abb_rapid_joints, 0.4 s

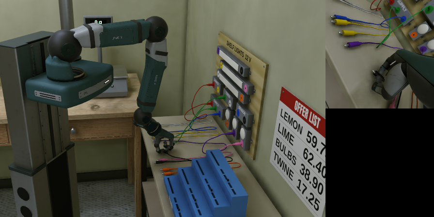R joints -50 78 116 -51 -7, 313 314 -2, 7 -4 -100, 57 83 0, 0, tips 18 35 106, 19 56 108, 7 44 64. Torso joints 901. Base. Camera 879 -1002 854, -37 83 -41, 91 41 2
MoveAbsJ [-49.6,77.8,116.4,-51.5,-7.5], vmax, fine, tool0;
g_MoveTo 0.2;
Set_thumb [18.0,34.6,105.9];
Set_index [18.8,55.6,108.3];
Set_middle [6.8,43.8,63.6];
Set_torso [900.7];
Set_base [0.0,0.0,0.0];

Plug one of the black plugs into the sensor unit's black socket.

MoveAbsJ [-47.9,79.7,116.7,-55.2,19.1], vmax, fine, tool0;
g_MoveTo 0.0;
Set_thumb [18.7,40.8,102.2];
Set_index [20.3,46.6,102.4];
